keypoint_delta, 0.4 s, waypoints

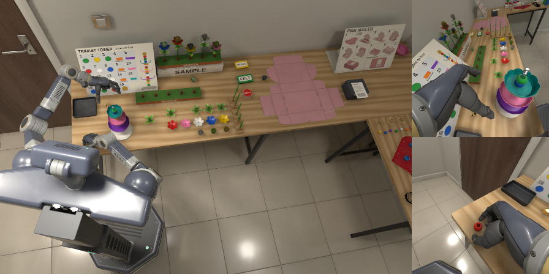R -521 1670 642, -33 91 -27, -64 0 77, 25, tips 15 19 124, 15 74 125, 6 43 74, -10 40 66, -22 39 60. L -388 1452 857, 25 91 -35, -82 0 -58, 96, tips 15 12 123, 24 -104 125, 6 -106 125, -10 -40 66, -21 -39 59. Base. Camera 1685, 8 91 40, 100 -8 0

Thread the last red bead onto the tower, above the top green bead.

R500501500495501506506501493t500505500i500493500m501500500r500500501l500500501 L500500500520500515479500486t500481502i500512501m500516500r500500500l500500500
